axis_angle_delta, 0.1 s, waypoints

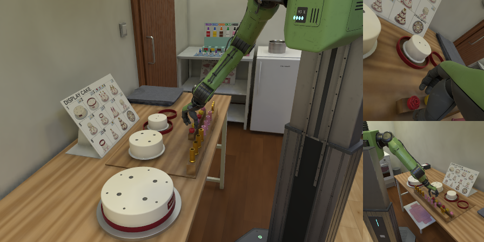R 143 -494 86, -17 0 -99, 3 -100 0, 41, tips 15 18 124, 24 75 125, 6 75 125, -10 40 66. Base. Camera 856 431 676, -52 -73 -44, -81 59 -3

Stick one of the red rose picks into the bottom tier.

position: 0.0 0.0 -2.6; rotation: -0.01 0.03 -1.00 8.0; gripper: 2.7; thumb: 0.0 0.8 0.0; index: 0.0 -0.9 0.0; middle: 0.0 -0.7 0.0; ring: 0.0 0.0 -0.1
base: 0.0 0.0 0.0
